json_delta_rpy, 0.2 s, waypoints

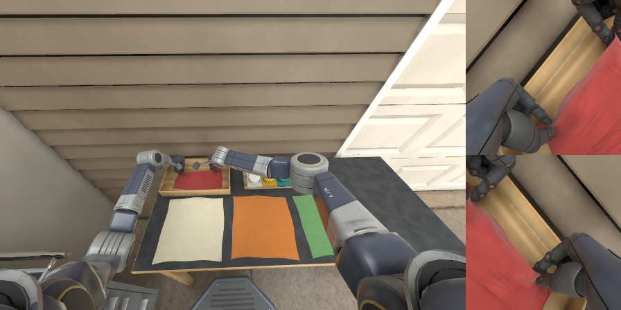R 626 74 32, 0 0 -100, 94 33 0, 0, tips 13 47 124, 26 52 126, 6 45 63, -10 43 56, -22 42 51. L 631 245 27, 0 0 -100, -94 35 0, 0, tips 15 -35 125, 17 -50 125, 7 -45 63, -10 -43 56, -22 -42 51. Base. Camera 116 -2 672, 69 -3 -72, -4 -100 0

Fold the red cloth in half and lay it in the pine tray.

{"right": {"position": {"x": -5.0, "y": 0.2, "z": 10.0}, "rotation": {"roll": 0.1, "pitch": -0.1, "yaw": -0.7}, "thumb": {"thumb_x": 4.1, "thumb_y": 16.4, "thumb_z": -5.9}, "index": {"index_x": -6.2, "index_y": -15.5, "index_z": -6.4}, "middle": {"middle_x": 0.0, "middle_y": -0.3, "middle_z": 0.5}, "ring": {"ring_x": -0.5, "ring_y": -1.5, "ring_z": 0.5}, "little": {"little_x": 0.7, "little_y": -0.8, "little_z": 0.6}}, "left": {"position": {"x": -5.0, "y": 0.2, "z": 10.0}, "rotation": {"roll": -0.1, "pitch": -0.3, "yaw": 0.8}, "thumb": {"thumb_x": 1.9, "thumb_y": -16.2, "thumb_z": -5.1}, "index": {"index_x": 2.9, "index_y": 16.2, "index_z": -7.1}, "middle": {"middle_x": 0.0, "middle_y": 0.8, "middle_z": 0.6}, "ring": {"ring_x": 0.4, "ring_y": 1.3, "ring_z": 1.5}, "little": {"little_x": 0.6, "little_y": 0.7, "little_z": 0.4}}, "base": {"forward": 0.0, "left": 0.6, "turn_left": 0.0}}
